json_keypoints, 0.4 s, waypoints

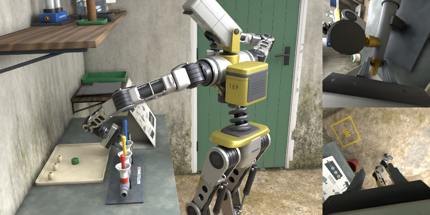R 327 -261 1088, 0 0 -100, -72 -69 0, 66. L 324 375 829, -55 -61 -58, 37 44 -82, 32. Base. Camera -946 1242 1529, 72 -62 -32, -66 -75 -3
{"right": {"points": [326.7, -261.5, 1207.7, 357.6, -231.3, 1087.8, 295.6, -290.7, 1087.6]}, "left": {"points": [389.7, 448.2, 897.8, 333.3, 386.9, 807.6, 314.3, 364.0, 849.8]}, "base": [0.0, 0.0, 0.000]}

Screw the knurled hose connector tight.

{"right": {"points": [326.9, -261.0, 1207.6, 357.7, -230.8, 1087.7, 295.6, -290.3, 1087.6]}, "left": {"points": [390.0, 450.3, 898.0, 336.9, 391.7, 801.9, 312.3, 362.8, 855.5]}}
